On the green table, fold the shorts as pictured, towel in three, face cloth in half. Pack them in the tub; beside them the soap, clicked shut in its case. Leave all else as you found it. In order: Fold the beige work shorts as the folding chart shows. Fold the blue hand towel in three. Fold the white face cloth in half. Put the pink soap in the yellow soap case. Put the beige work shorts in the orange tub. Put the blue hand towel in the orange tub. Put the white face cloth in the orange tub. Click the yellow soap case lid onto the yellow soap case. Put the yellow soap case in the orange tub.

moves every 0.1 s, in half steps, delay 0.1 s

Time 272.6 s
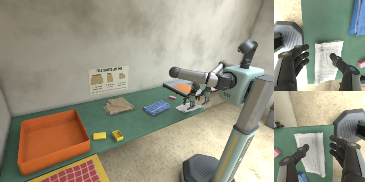C524 R699683609491599515553517417057t500462645i523537647m500537647r477536647e750586647 L648683577491599514448483584057t500538645i523463647m500464647r477464647e592586543

Re502504500 Le500504500
Re504508499 Le498510498
Re506512499 Le497510495
R500498498e506510499 L500498500e499510496
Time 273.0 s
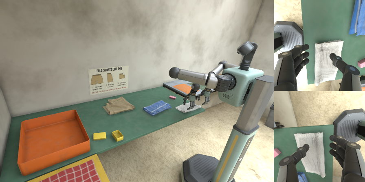C524 R699683609491599515553517417057t500462645i523537647m500537647r477536647e751586647 L648683577491599514448483584057t500538645i523463647m500464647r477464647e592587543

Re506510501
Re504506501 L500500498e498506498
Re504502501 Le500506498
R502502498
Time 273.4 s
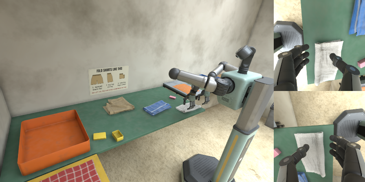C524 R699683609491599515553517417057t500462645i523537647m500537647r477536647e751588647 L648682577491599514448483584057t500538645i523463647m500464647r477464647e592588542

hold
L502498498
hold
hold
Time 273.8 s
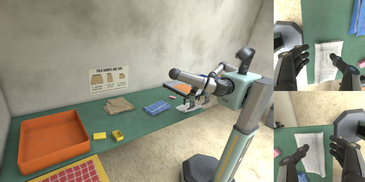C524 R699683609491599515553517417057t500462645i523537647m500537647r477536647e751588647 L648682578491599514448483584057t500538645i523463647m500464647r477464647e592588542

L498496510498492498500e503484503
L495492522498484498500i500499500m500499500r500499500e507468508
L492490529498478498500e512462511
L492492529499476496500t500501500e514464509
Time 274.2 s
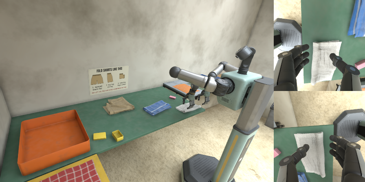C524 R699683609491599515553517417057t500462645i523537647m500537647r477536647e751588647 L647682581491599513441485579057t500538645i523463647m500463647r477463647e593585543

R500498498 L493490533499474496500m500499500r500499500e512462509
L492488537499472496500i500499500m500499500e514468511
L491488541499470494500t500501500r500499500e514478511
L488490545499468494500t500502500m500498500r500498500e508494510
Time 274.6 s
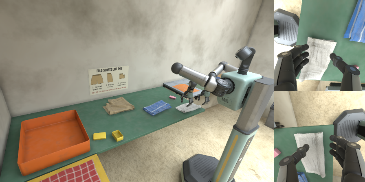C524 R699683609491599515553517417057t500462645i523537647m500537647r477536647e751588647 L645680589493599510426488566059t500539645i523462647m500463647r477463647e596577545

L490492547499464494500i500499500
L490494547501464494500
L491496541501470496500i500499500
L495496532500476498500i500499500
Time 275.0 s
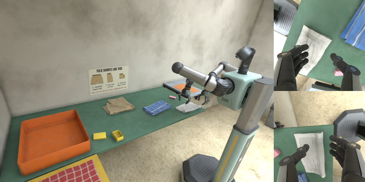C524 R699683609491599515553517417057t500462645i523537647m500537647r477536647e751588647 L642678599495600508411492545062t500540645i523462647m500461647r477461647e598577547

L497496526502478498500
L497496526502478498500t500501500i500499500m500499500r500499500
L496496528501478496500i500499500
L496498528501478496500
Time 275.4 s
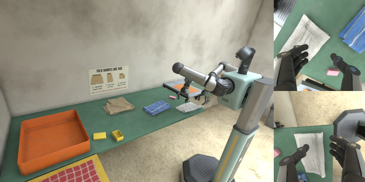C524 R699683609491599515553517417057t500462645i523537647m500537647r477536647e751588647 L641678605495600507404493529062t500541645i523461647m500461647r477461647e599578550

L496498528502478498500
L496498528502478498500t500501500i500499500m500499500r500499500
L496498528502478498500
L496498528502478498500
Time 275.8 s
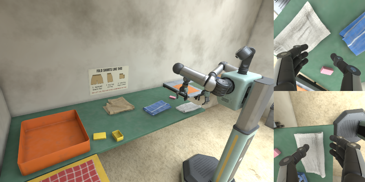C524 R699683609491599515553517417057t500462645i523537647m500537647r477536647e751588647 L640677612496600507401496512063t500541645i523461647m500460647r477460647e601579553

L496500530502478498500
L496500530502478498500t500501500i500499500m500499500r500499500
L496500530502476498500e513502515
L496500528502476498500
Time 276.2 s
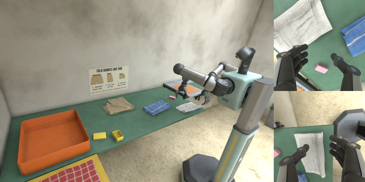C524 R699683609491599515553517417057t500462645i523537647m500537647r477536647e751588647 L639678619496600508400497495064t500542645i523460647m500460647r477460647e603581556

L496500528502478500500
L497500526502480500500
L499498516502488500500
hold
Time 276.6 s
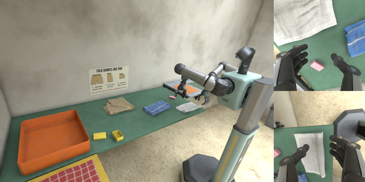C524 R699683609491599515553517417057t500462645i523537647m500537647r477536647e751588647 L638678625495600508402497479065t500542645i523460647m500459647r477459647e607582559

hold
hold
L500500510502490498500t500501500i500499500e510494508
L497502524502480498500e521488517
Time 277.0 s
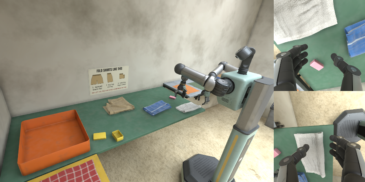C524 R699683609491599515553517417057t500462645i523537647m500537647r477536647e751588647 L638678625495599509402497478065t500542645i523460647m500459647r477459647e607582559

L496502528502478500500e524496522
L496502528502478500500i500499500m500499500r500499500e519506518
L498502526502478500500
L497502526502478500500
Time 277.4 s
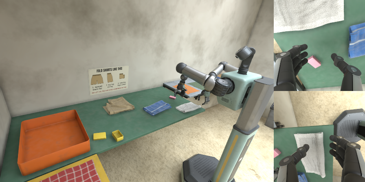C524 R699683609491599515553517417057t500462645i523537647m500537647r477536647e751588647 L637679633494599509408498460066t500543645i523459646m500459647r477459647e612581564

L497502526504480501500
L497504526504480501500t500501500i500499500m500499500r500499500
L497504534502472500500
L495506542502466500500
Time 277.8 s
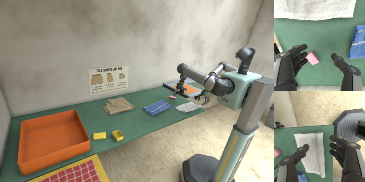C524 R699683609491599515553517417057t500462645i523537647m500537647r477536647e751588647 L636680638492599510415499447067t500543645i523458646m500459647r477459647e615583567

L495508544504466501500
L495510542504468501500t500501500i500499500m500499500r500499500
L494508538504472501500
L495508532504474501500
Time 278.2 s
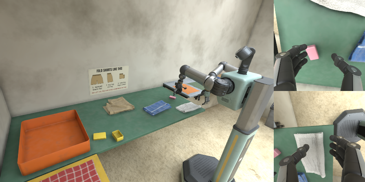C524 R699683609491599515553517417057t500462645i523537647m500537647r477536647e751588647 L635682648490599509431500428068t500543645i523458646m500458647r477458647e623588573

L494508529502476502500
L495510525502480502500
L495510522502484500500
L494508519502484500500t500501500
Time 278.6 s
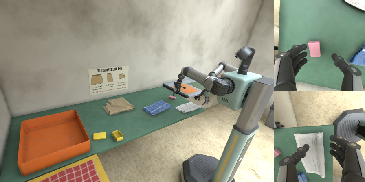C524 R699683609491599515553517417057t500462645i523537647m500537647r477536647e751588647 L633684655488599508444500417068t500544645i523458646m500458647r477458647e633592578

L495506515502488502500
L497506512502490502500
L496506507500492500500
L497506505500494500500
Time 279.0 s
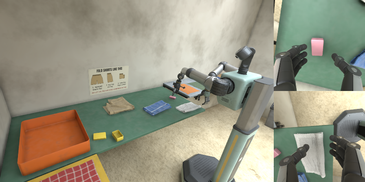C524 R699683609491599515553517417057t500462645i523537647m500537647r477536647e751588647 L632686659486599507452500412069t500544645i523458646m500458647r477458647e642596582

L495504503502496500500
L496502499502496500500e518510504
L497502495e514508503
Le510506502
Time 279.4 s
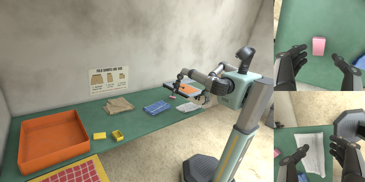C524 R699683609491599515553517417057t500462645i523537647m500537647r477536647e751588647 L631687661486599507455500411069t500544645i523458646m500458647r477458647e647599583

hold
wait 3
L500496492
L498496489
hold
